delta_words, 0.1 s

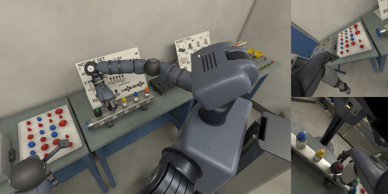R -188 637 583, 0 100 0, 64 0 -77, 48, tips 15 15 125, 24 78 126, 6 78 125, -10 40 66, -21 39 60. L -360 593 208, 0 100 0, 83 0 -56, 96, tips 15 12 123, 21 -106 124, 4 -106 125, -13 -107 122, -28 -104 102. Base. Camera 761, 1 70 71, 100 -1 0

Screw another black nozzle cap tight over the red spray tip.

R right 0 cw 1 close 3t500503500i500497500m500497500r500500500l500500500 L right 0 B500500500
